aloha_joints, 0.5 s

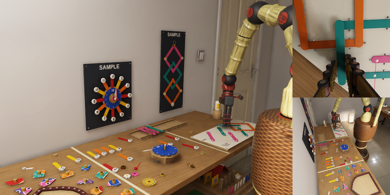R joints 24 27 40 87 0 25 -75, 531 -222 45, 0 0 -100, -77 64 0, 18. Torso joints 263. Base. Camera -344 1097 527, 77 -60 -21, -62 -79 1
[0.419, 0.479, 0.701, 1.515, 0.002, 0.438, -1.303, 0.14, 0.263, 0.000, 0.000, 0.000]

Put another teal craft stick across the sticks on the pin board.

[0.423, 0.500, 0.709, 1.505, 0.003, 0.421, -1.308, 0.25, 0.263, 0.000, 0.000, 0.000]
